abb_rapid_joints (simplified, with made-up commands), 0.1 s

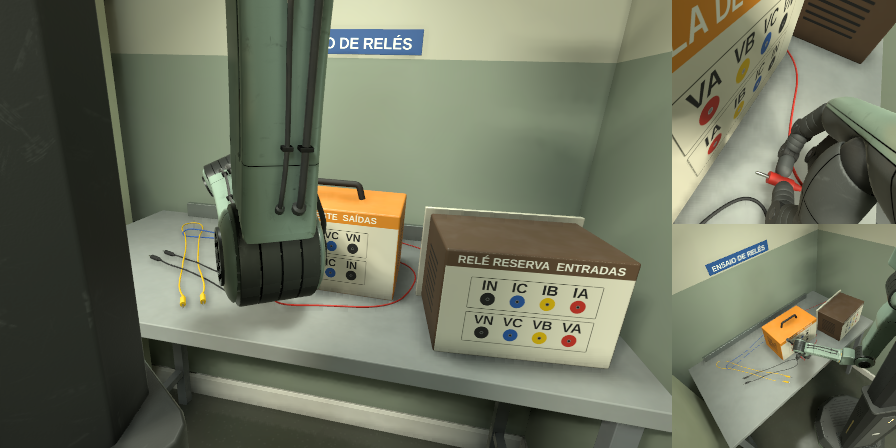R joints -68 1 97 -25 -102 127, 319 344 889, 6 33 -94, 51 -82 -26, 0, tips 23 42 129, 29 65 131, 8 54 75, -13 53 66. Torso joints 814. Base. Camera -110 -257 1271, 67 67 -31, 71 -70 4
MoveAbsJ [-67.7,1.0,97.0,-24.8,-101.7,127.4], v10, fine, tool0;
g_MoveTo 0.0;
Set_thumb [22.6,42.2,128.7];
Set_index [29.0,65.1,130.7];
Set_middle [8.3,54.2,74.9];
Set_ring [-13.5,52.5,66.4];
Set_torso [814.4];
Set_base [0.0,0.0,0.0];

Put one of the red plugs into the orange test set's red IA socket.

MoveAbsJ [-67.3,1.7,96.5,-24.2,-102.8,127.6], v30, fine, tool0;
Set_thumb [24.8,53.8,123.2];
Set_index [27.4,53.6,123.8];
Set_middle [8.3,54.2,75.5];
Set_ring [-13.5,52.2,66.2];
